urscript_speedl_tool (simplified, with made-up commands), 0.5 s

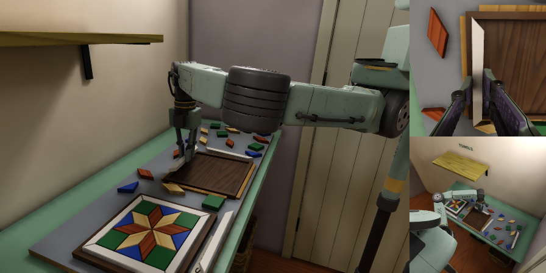R -54 345 728, 0 100 0, 92 0 -38, 16. Base. Camera 1164, 1 37 93, 100 -2 0

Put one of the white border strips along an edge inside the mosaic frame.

speedl(in_tool([0.001, 0.001, 0.029, 0.00, 0.00, -0.01]), a=5)
rq_move(237)
set_base([0.000, 0.000, 0.000])
